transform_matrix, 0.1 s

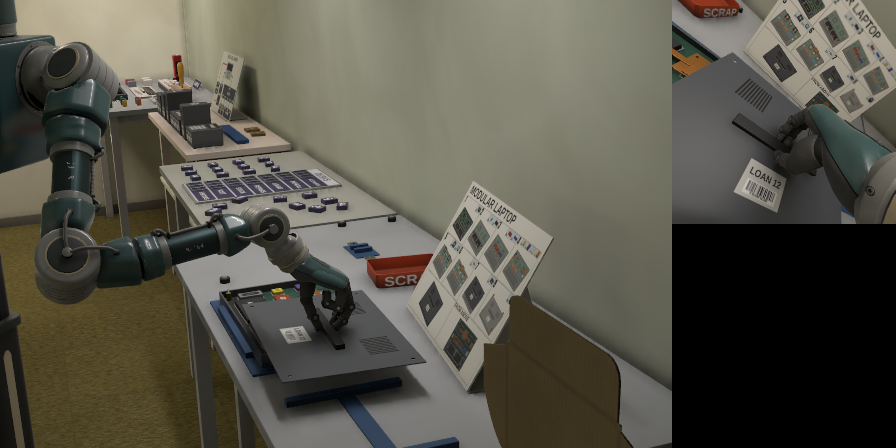R 181 -547 76, -1 0 -100, 68 -73 -1, 13, tips 15 33 124, 23 61 125, 6 61 125, -10 42 56, -22 41 51. Base. Camera -1198 -1247 704, 86 42 -28, 43 -90 -4
matrix: 0.729 0.685 -0.007 0.181 0.685 -0.729 0.003 -0.547 -0.003 -0.007 -1.000 0.076; gripper: 0.013; thumb: 0.015 0.033 0.124; index: 0.023 0.061 0.125; middle: 0.006 0.061 0.125; ring: -0.010 0.042 0.056; little: -0.022 0.041 0.051
base: 0.000 0.000 0.000

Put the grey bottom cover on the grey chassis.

matrix: 0.724 0.689 -0.005 0.216 0.689 -0.724 0.009 -0.516 0.003 -0.010 -1.000 0.076; gripper: 0.000; thumb: 0.017 0.049 0.118; index: 0.022 0.053 0.122; middle: 0.005 0.052 0.122; little: -0.021 0.041 0.052
